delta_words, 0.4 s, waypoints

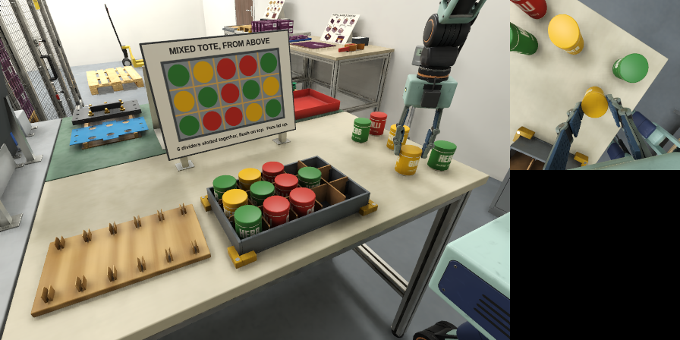R 403 360 662, 0 100 0, 94 0 -33, 52. Base. Camera 436, -2 53 85, 100 4 0

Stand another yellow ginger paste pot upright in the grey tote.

R left 3 up 75 near 2 tipaway 0 close 7 B500500500
